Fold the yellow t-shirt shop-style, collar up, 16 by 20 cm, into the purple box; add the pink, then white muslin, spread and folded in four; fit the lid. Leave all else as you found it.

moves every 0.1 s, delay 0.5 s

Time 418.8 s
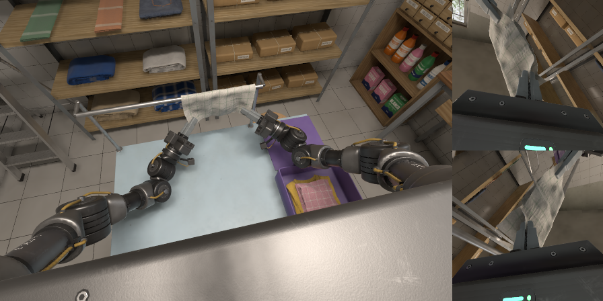C560 R514646377415476547462466414002e598617305 L471648367552465578434542562002e415628273 E488560

R502499494490498506500 L501498493494503491500
R502498494491498506500 L501497492494503491500
R502498492490498507500 L501497492494503492500e490498498
R502498491490498506500 L502497492493503492500
R502498490490497506500 L501497492493503492500
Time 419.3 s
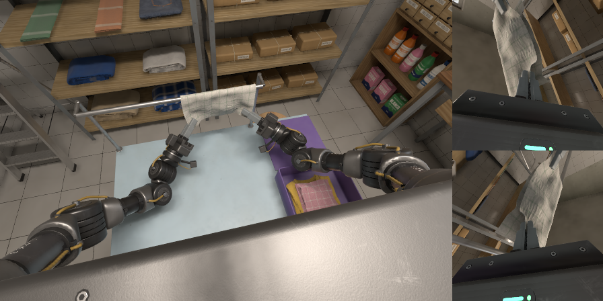C560 R514646374417474549470447421002e600618302 L471647365549465580444557560002e411628270 E488560

R503498490490497506500 L502497490493504492500
R503498489490497506500 L502498489493504492500
R503498488490497505500 L503497488493505493500
R502497488490497505500 L502497488493505493500
R502498486489496505500 L502496487492505493500
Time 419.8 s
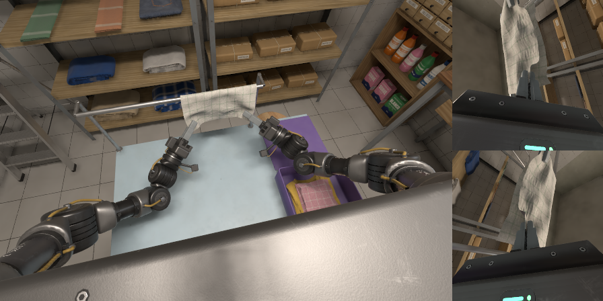C560 R515645370418474551479431431002e604618299 L471646361548467581456571555002e406628268 E488560

R503498485489496505500 L503497486492506494500
R504497484490496504500 L504496484492507495500
R503497483490495504500 L504496484492507495500
R503497482490495503500 L504496482492508496500
R503497481491495502500 L504496482492508497500
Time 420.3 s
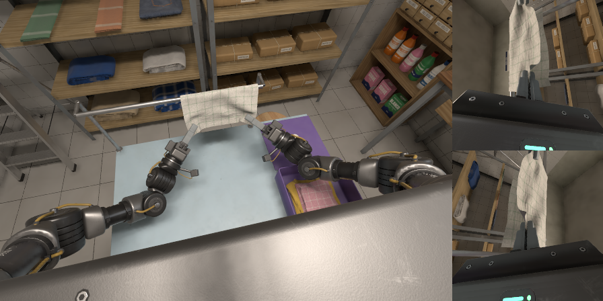C560 R517644365418475551490418443002e609617296 L472644355550471582470583547002e399627265 E488560

R503497480491494502500 L503496481492509497500
R502497479491494502500e514488499 L503495480493509497500
R502495478492494501500 L502495480493509498500
R502495478492495500500 L501496479493508498500
R502496478493495499500 L500496479493508498500e482488498
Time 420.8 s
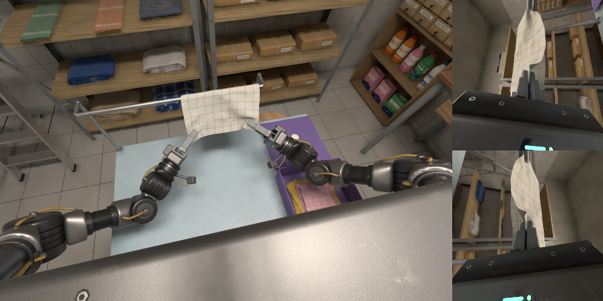C560 R518642356416479549499409459002e616613292 L474643347558479579483591538002e390623263 E488560

R501496478493495499500 L500496479494507498500e484488499
R501495478494495499500 L500495480494507498500
R501496478494494499500 L500496480494507498500
R501496478494494499500 L500495480494507498500
R501495478494495499500 L500496480494507499500
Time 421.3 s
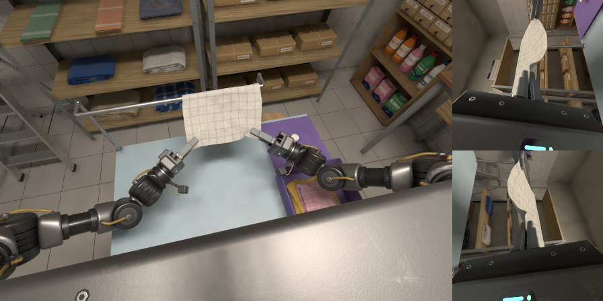C560 R519641345411484544504404473002e623608291 L475641336568486572491596527002e380618260 E488560

R501495478494495499500 L500496480494507499500
R502496478495495498500 L500496480494507499500
R501497483496495498500 L500497484495505499500
R501497488 L500497490497504499500
R500498494499498500500 L500499495
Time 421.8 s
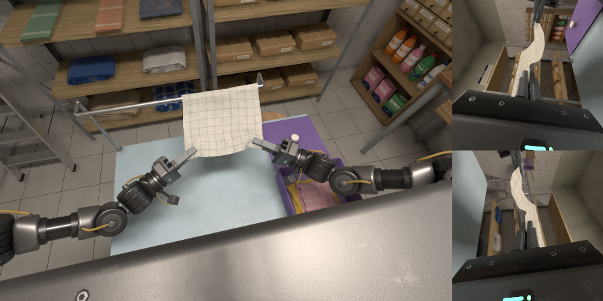C560 R520638334408490537504401484002e629602289 L475638326575491565497598517002e373612259 E488560

R500500498
L500500500499500500500
hold
hold
hold
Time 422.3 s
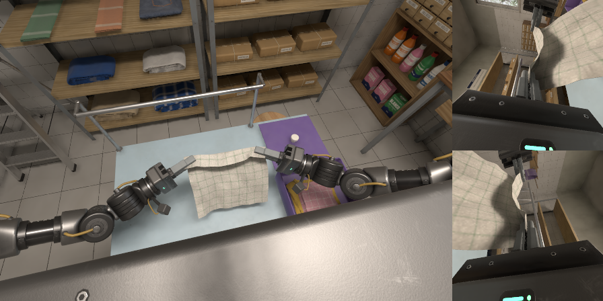C560 R521636326405495531502400491002e633598288 L475637319581495558500600509002e368609257 E488560

hold
hold
hold
hold
hold
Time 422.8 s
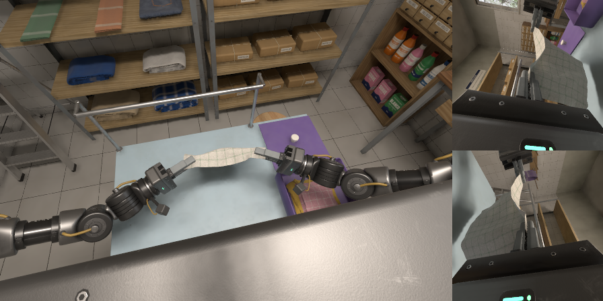C560 R520637326405495530503400491002e633598288 L475637319581495558500600508002e368608257 E488560

hold
hold
hold
hold
hold
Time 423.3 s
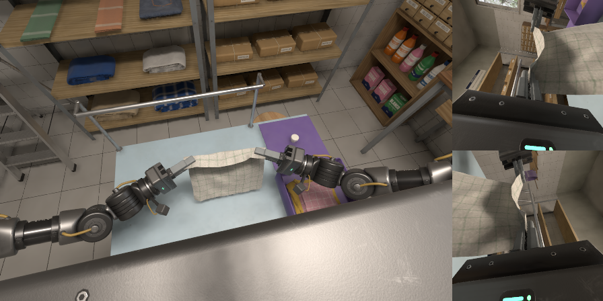C560 R520637326405495530503400491002e633598288 L475637319581495558500600508002e368608257 E488560

hold
hold
hold
hold
hold
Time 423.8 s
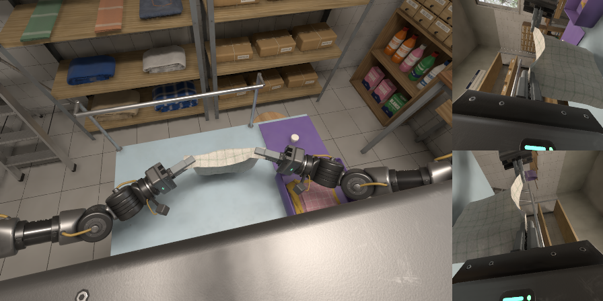C560 R520637326405495530503400491002e633598288 L475637319581495558500600508002e368608257 E488560

hold
hold
hold
hold
hold
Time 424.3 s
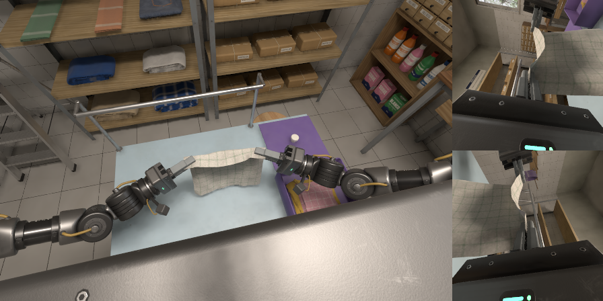C560 R520637326405495530503400491002e633598288 L475637319581495558500600508002e368608257 E488560

hold
hold
hold
hold
hold
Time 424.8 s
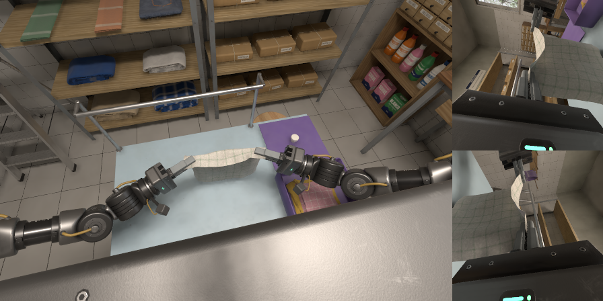C560 R520637326405495530503400491002e633598288 L475637319581495558500600508002e368608257 E488560

hold
hold
hold
hold
hold
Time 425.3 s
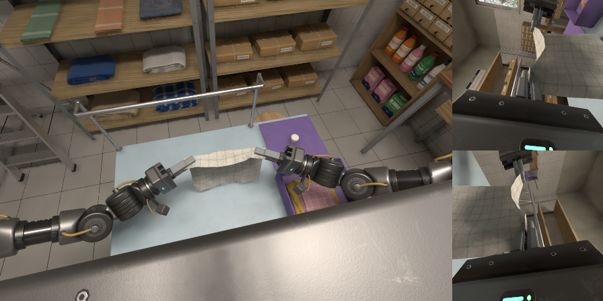C560 R520637326405495530503400491002e633598288 L475637319581495558500600508002e368608257 E488560

hold
hold
hold
hold
hold
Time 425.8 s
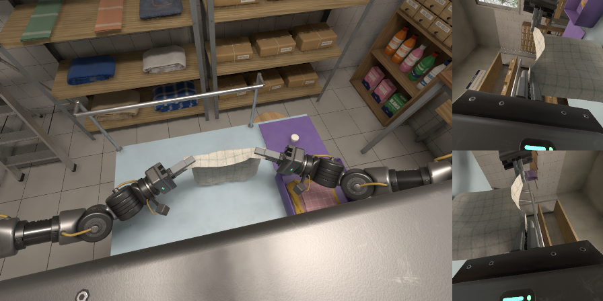C560 R520637326405495530503400491002e633598288 L475637319581495558500600508002e368608257 E488560

hold
hold
hold
R496500501499501500500 L496500501499500500500
R492500502497501499500 L492500503498501499500
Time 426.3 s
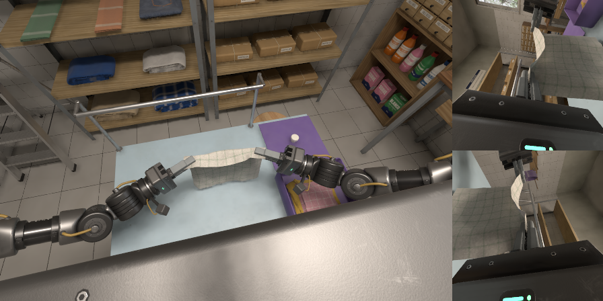C560 R520637326405495530503400491002e633598288 L475637319581495558500600508002e368608257 E488560

R486500504496501499500 L486500506496502499500
R483500505495501498500 L482500508495503500500
R481500506494501498500 L480500510494503501500
R482500507494501498500 L481501510493503501500
R482501507493502498500 L481501510493503501500
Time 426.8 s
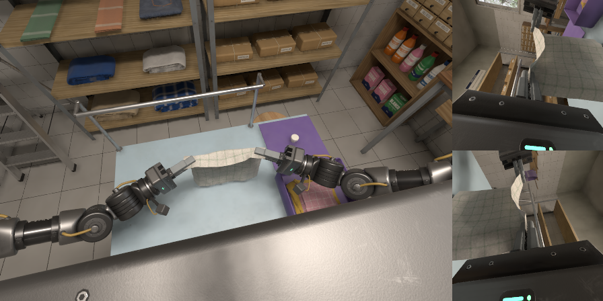C560 R520637326405495531503400492002e632599288 L474637319581496558500600508002e367608257 E488560

R483501507493502497500 L482501510492503501500
R483501507492502497500 L482501511492502501500
R483501507492502497500 L483501512492502501500e493484506
R483502508492503497500 L483502513492502501500e493483507
R484502509492503497500 L484502514491502502500
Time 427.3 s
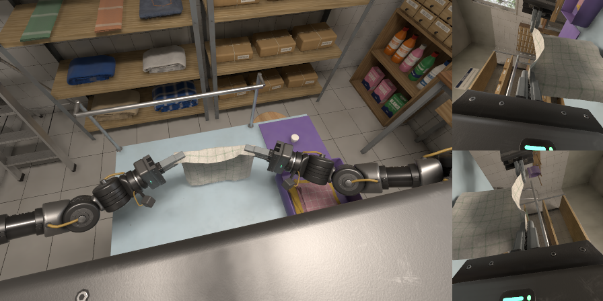C560 R511637329406501533500400502002e628602292 L466637323584501554500600498002e362600258 E488560

R486503510492503497500 L484503514491502502500
R486504510491503497500e488501513 L484504514491502502500
R487506509491503496500 L485506513490502503500
R487508506490503496500 L487507510490502503500
R491510500489503495500 L491509502489501504500
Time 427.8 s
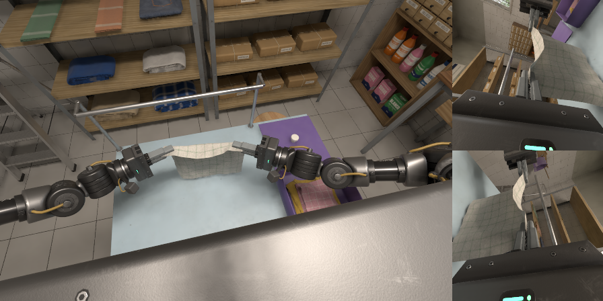C560 R502638333407510536495401516002e622604297 L457638329586510550498599484002e358592260 E488560

R495512493489502495500 L495512493489500504500
R499512486490501495500 L499513486490500504500
R501513482491500496500 L501514482491500504500
R502513480492500496500 L502513481492500503500
R502514481493500496500 L501513481492500503500
